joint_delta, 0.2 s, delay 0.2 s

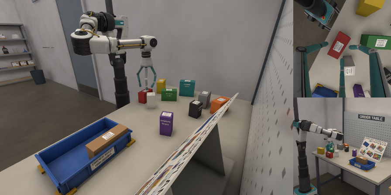R joints 65 41 -80 109 -110 90 -119, 414 -95 110, 0 0 -100, 100 10 0, 72, tips 0 -60 199, 29 17 200, -29 17 199. Torso joints 491. Base. Camera 1010 -776 432, -61 68 -41, 76 65 -4

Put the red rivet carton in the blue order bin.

R483495490484481481496499t500500500i501501500m500500500 B500500500
